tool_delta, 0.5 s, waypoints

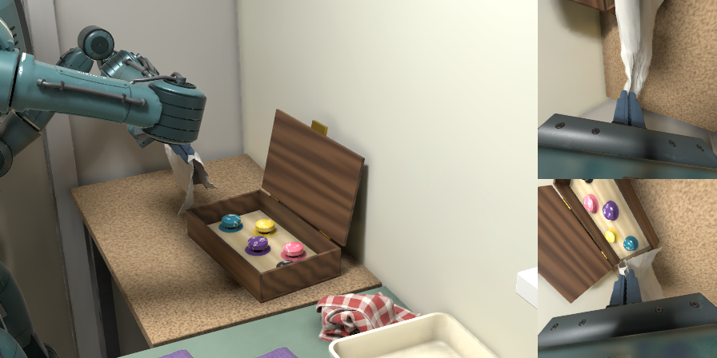R -172 668 1539, 48 86 18, -86 50 -11, 2. L -245 668 1730, 53 84 15, -83 54 -12, 2. Base. Camera 841, -1 43 91, 100 3 0

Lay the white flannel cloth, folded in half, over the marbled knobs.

R618392528491497490498 L623411527496515488498
